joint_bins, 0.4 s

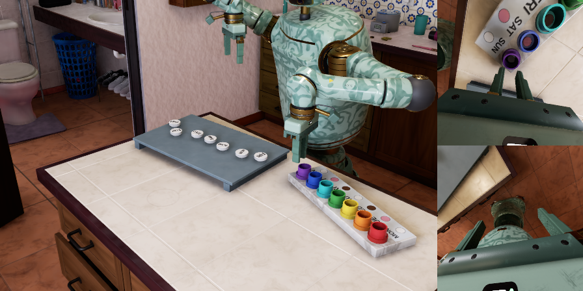R joints 138 33 -88 124 -91 110 -123, 354 -97 225, 0 0 -100, 0 -100 0, 110. L joints 95 97 -75 124 133 -116 9, 371 449 85, 0 -1 -100, 84 55 0, 24. Torso joints 204. Base. Camera 974 1478 701, -30 -84 -44, -94 34 -1

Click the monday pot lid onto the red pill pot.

128 128 128 128 128 128 128 255 127 72 137 120 135 108 186 104 128 128 128 128
